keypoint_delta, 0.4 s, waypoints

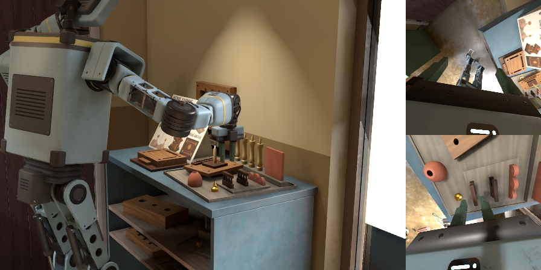R 92 489 1877, 0 100 1, 89 0 46, 30. L -548 188 2415, 0 100 0, 99 0 -17, 110. Base. Camera 610, 0 21 98, 100 0 0

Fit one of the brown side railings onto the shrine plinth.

R503568494501500499501500499 L500500500
